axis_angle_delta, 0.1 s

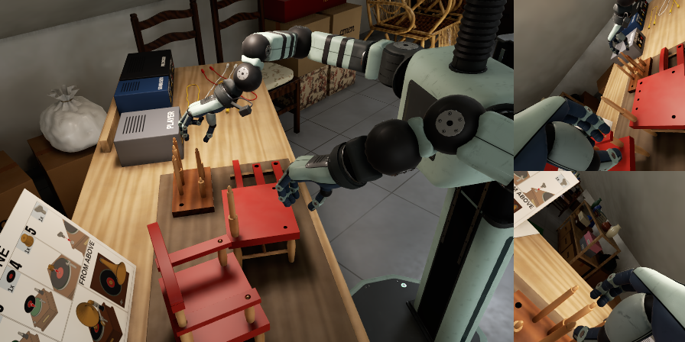R 609 -220 193, 30 4 -95, 95 -6 30, 36, tips 13 15 104, 20 63 105, 5 64 105, -8 34 55. L 442 187 285, 15 -14 -98, -70 68 -21, 20, tips 13 -23 105, 18 -56 106, 4 -56 105, -10 -56 102. Base. Camera 585 665 714, -11 -80 -59, -98 18 -6

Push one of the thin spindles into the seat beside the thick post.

right position: 0.4 -0.9 -0.6; rotation: -0.88 0.21 0.42 2.5; thumb: 0.0 0.0 0.0; index: 0.0 0.0 0.0; middle: 0.0 0.0 0.0; ring: 0.0 0.0 0.0
left position: 0.0 0.0 0.0; gripper: 2.0; thumb: 0.0 0.0 0.0; index: 0.0 0.0 0.0; middle: 0.0 -0.1 0.0; ring: 0.0 0.0 0.0
base: 0.0 0.0 0.0
